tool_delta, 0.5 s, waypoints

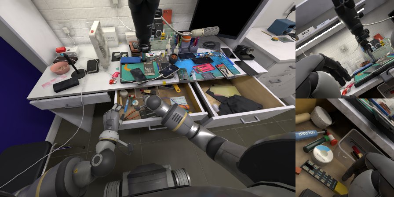R -16 566 333, -7 100 -1, -21 -1 98, 16, tips 13 19 105, 13 60 105, 5 37 62, -8 34 56, -18 32 50. L -117 405 204, 11 68 72, 15 71 -69, 24, tips 13 -21 104, 20 -57 105, 5 -58 105, -8 -34 55, -18 -33 50. Camera 581, 0 83 56, 100 0 0

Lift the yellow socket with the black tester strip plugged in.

R500500503500500500491t500507500i500497500m500500500r500500500l500500500 L500500500500500500499t500500500i500500500m500500500r500500501l500499500
